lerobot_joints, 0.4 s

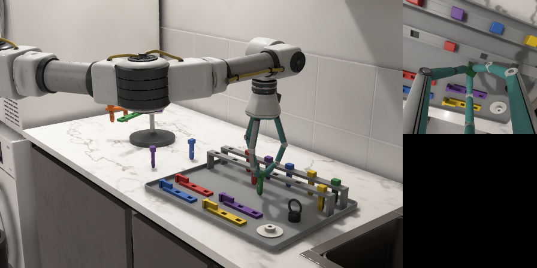R joints 96 69 -92 70 -89 92 -82, 554 -520 71, 0 1 -100, -13 -99 -1, 12, tips 0 -11 198, 12 6 199, -12 6 199. Torso joints 355. Base. Camera -357 -1445 588, 59 75 -31, 79 -62 0
{"j1.pos": 95.9, "j2.pos": 69.3, "j3.pos": -91.8, "j4.pos": 69.5, "j5.pos": -89.4, "j6.pos": 92.1, "j7.pos": -82.5, "grip.pos": 7, "thumb_x.pos": 0.0, "thumb_y.pos": -10.7, "thumb_z.pos": 197.9, "index_x.pos": 11.7, "index_y.pos": 6.2, "index_z.pos": 198.8, "middle_x.pos": -12.4, "middle_y.pos": 6.2, "middle_z.pos": 198.8, "t1.pos": 354.6, "forward.pos": 0.0, "left.pos": 0.0, "turn_left.pos": 0.0}

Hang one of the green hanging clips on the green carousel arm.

{"j1.pos": 99.6, "j2.pos": 68.4, "j3.pos": -89.4, "j4.pos": 77.3, "j5.pos": -89.1, "j6.pos": 97.4, "j7.pos": -85.2, "grip.pos": 0, "thumb_x.pos": 0.0, "thumb_y.pos": -3.6, "thumb_z.pos": 195.8, "index_x.pos": -1.9, "index_y.pos": 0.0, "index_z.pos": 193.9, "middle_x.pos": 1.2, "middle_y.pos": -0.6, "middle_z.pos": 193.7, "t1.pos": 354.6, "forward.pos": 0.0, "left.pos": 0.1, "turn_left.pos": 0.0}
